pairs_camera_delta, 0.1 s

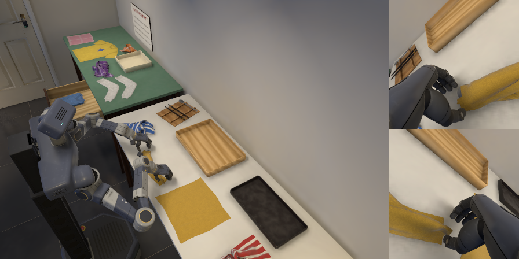R -190 287 1649, 0 75 66, 86 -33 38, 36, tips 15 21 124, 21 72 125, 4 72 125, -13 73 122, -28 75 109. L -334 127 1844, 0 75 66, -87 33 -37, 45, tips 15 -17 124, 21 -77 125, 4 -77 125, -12 -78 122, -28 -79 109. Base. Camera 2159, 0 -75 -66

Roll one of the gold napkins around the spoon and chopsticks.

R: position x=+2 y=-6 z=-10 grip=-1 thumb thumb_x=+0 thumb_y=-1 thumb_z=+0 index index_x=+0 index_y=+0 index_z=+0 middle middle_x=+0 middle_y=+0 middle_z=+0 ring ring_x=+0 ring_y=-1 ring_z=+0 little little_x=+0 little_y=+0 little_z=+0 | L: position x=-4 y=-13 z=-8 rotation rx=+0.0 ry=-0.1 rz=+0.0 thumb thumb_x=+0 thumb_y=+0 thumb_z=+0 index index_x=+1 index_y=-1 index_z=+0 middle middle_x=+0 middle_y=+0 middle_z=+0 ring ring_x=+0 ring_y=+0 ring_z=+1 little little_x=+0 little_y=+0 little_z=+0 | base forward=+0 left=+0 turn_left=+0.0
